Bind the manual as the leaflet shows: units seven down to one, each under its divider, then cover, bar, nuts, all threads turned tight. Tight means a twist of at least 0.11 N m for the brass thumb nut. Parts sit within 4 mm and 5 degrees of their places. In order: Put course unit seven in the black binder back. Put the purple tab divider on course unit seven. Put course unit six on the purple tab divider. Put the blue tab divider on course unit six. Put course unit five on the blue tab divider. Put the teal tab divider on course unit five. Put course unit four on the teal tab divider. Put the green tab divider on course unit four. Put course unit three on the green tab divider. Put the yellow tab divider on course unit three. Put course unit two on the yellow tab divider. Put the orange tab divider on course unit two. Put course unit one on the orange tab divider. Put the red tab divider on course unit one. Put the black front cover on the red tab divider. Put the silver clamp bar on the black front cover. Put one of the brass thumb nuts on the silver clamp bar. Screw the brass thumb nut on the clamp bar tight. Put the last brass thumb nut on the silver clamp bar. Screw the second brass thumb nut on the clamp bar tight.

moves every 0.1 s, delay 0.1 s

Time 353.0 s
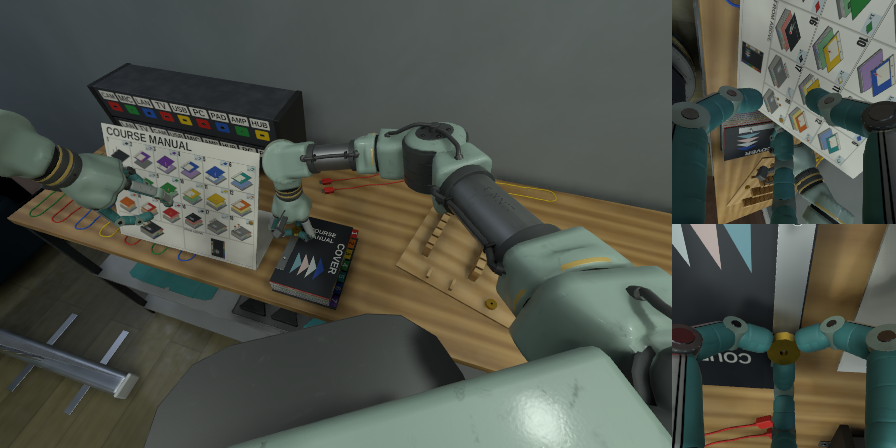C553 R474646356501600499426501568019t500482632i516509632m485508632e538568334 L408602343526589537455477586040t500528647i524486646m476486646e362554258 E487552

R501498498500569500500
R501497498501550500500
R501497498500529500500
hold
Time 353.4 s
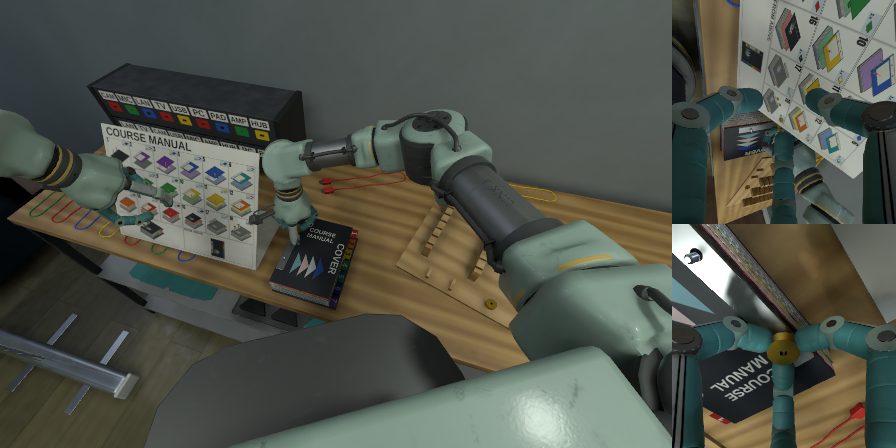C553 R474646356500600499501501600019t500482632i516509632m485508632e537563335 L408602343526589537455477586040t500528647i524486646m476486646e361554258 E487552

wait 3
Rt500502499i497498498m503498498
R501498498t500500499i499500500m501500500
Rt500498500i501501500m499501500
Rt500497500i503501500m498501500
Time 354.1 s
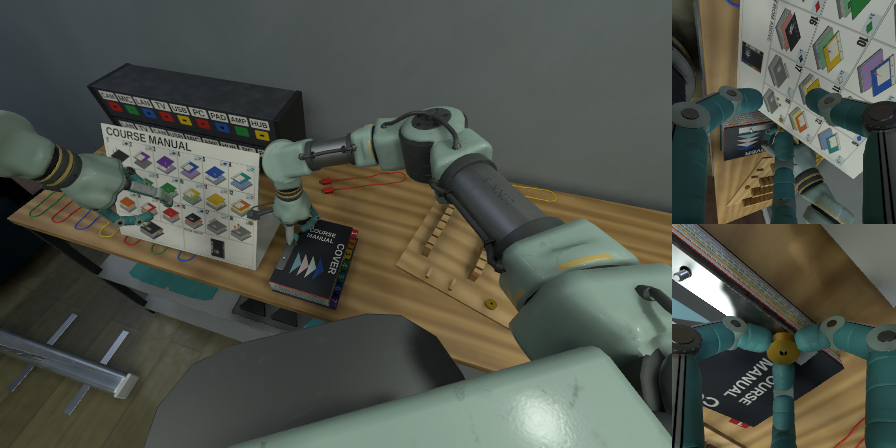C553 R474646356500600499511501599020t500481632i516509632m485509632e537563335 L408602343526589537455477586040t500528647i524486646m476486646e361554258 E487552

R501499499t500496500i503501499m497501499
hold
hold
Ri501501500m498501500
